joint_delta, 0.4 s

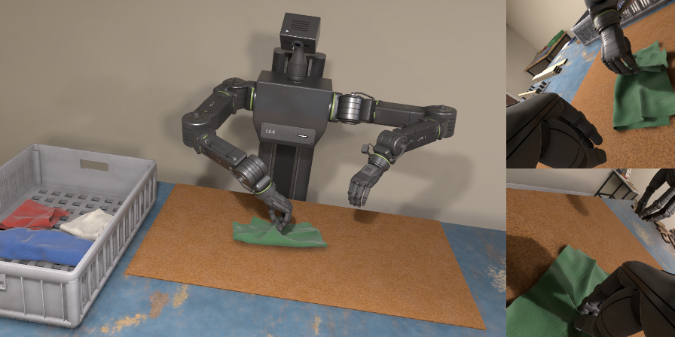R joints 81 19 -86 68 114 -66 -60, 551 17 41, 0 2 -100, -20 98 2, 0, tips 14 32 105, 19 42 106, 5 40 105, -10 38 102, -24 40 92. L joints 112 72 -112 118 91 -43 7, 499 228 128, 8 -7 -99, -77 63 -11, 5, tips 13 -30 105, 17 -47 106, 3 -48 105, -10 -48 103, -23 -50 92. Torso joints 619. Base. Camera 1864 26 807, -91 -7 -41, -12 99 10

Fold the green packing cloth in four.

R480492499483492508483501t501523490i497485493m499494496r500500500l500501500 L500500500500500500500501t500500500i500500500l500500500
